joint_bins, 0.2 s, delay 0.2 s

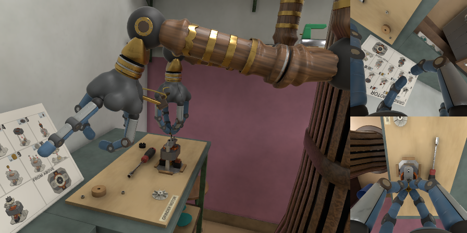R joints -35 -4 6 101 1 -97 74, 455 -37 171, 0 0 -100, 71 -71 0, 12, tips 0 -16 178, 16 0 179, 0 16 178, -16 0 179. L joints 9 -15 3 118 0 -78 -19, 523 345 247, 41 10 -91, -91 14 -40, 19, tips 0 20 163, 141 0 162, 0 -19 163, -146 0 158. Torso joints 777. Base. Camera 199 815 471, 26 -93 -27, -96 -29 4

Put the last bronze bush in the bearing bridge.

128 128 128 125 128 131 128 0 128 128 128 128 128 128 128 128 128 128 128 128 128 128 128 128 128 128 128 25 128 128 128 129 128 127 128 128 128 128 128 128 128 128 128 128
